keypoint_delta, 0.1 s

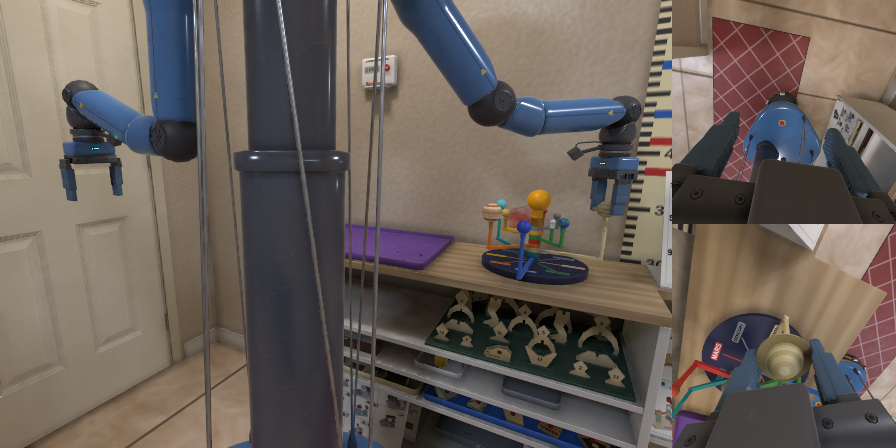R 659 158 890, 0 100 0, 3 0 -100, 56. L -589 113 902, -3 100 2, 52 0 85, 94. Base. Camera 339, 0 21 98, 100 1 0

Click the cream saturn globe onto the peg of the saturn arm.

R501502500500500489500500509 L500500500499500500500500500 B500500500
